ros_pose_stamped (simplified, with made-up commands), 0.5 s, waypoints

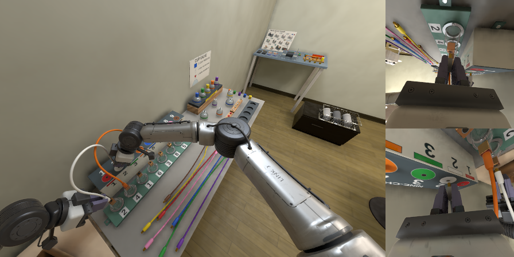R 598 124 135, 10 58 -81, -98 18 1, 12. L 482 204 108, 19 -56 -80, 94 33 0, 12. Base. Camera 232 -34 612, 62 -30 -73, -43 -90 0
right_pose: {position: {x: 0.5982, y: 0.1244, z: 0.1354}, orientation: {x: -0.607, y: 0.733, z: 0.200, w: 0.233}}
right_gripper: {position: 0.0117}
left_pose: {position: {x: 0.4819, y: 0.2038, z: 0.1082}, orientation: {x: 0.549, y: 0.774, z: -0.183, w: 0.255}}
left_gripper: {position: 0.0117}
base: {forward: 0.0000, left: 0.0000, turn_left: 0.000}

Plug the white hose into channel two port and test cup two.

right_pose: {position: {x: 0.5981, y: 0.1244, z: 0.1270}, orientation: {x: -0.607, y: 0.732, z: 0.202, w: 0.236}}
right_gripper: {position: 0.0000}
left_pose: {position: {x: 0.4817, y: 0.2028, z: 0.0993}, orientation: {x: 0.549, y: 0.776, z: -0.184, w: 0.251}}
left_gripper: {position: 0.0000}
base: {forward: 0.0000, left: -0.0001, turn_left: 0.000}
